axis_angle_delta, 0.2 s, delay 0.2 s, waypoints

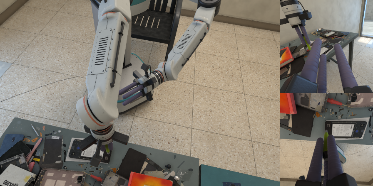R 741 -480 868, 1 0 -100, 12 -99 0, 13. L 614 -340 903, 9 -100 0, -100 -9 2, 38. Camera 988 -550 1513, -47 36 -80, 55 84 6

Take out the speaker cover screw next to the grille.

right position: 0.0 0.0 -0.6; rotation: 0.00 0.03 1.00 19.0; gripper: 0.0
left position: 0.1 -0.1 -0.1; rotation: -0.50 -0.86 -0.10 0.3
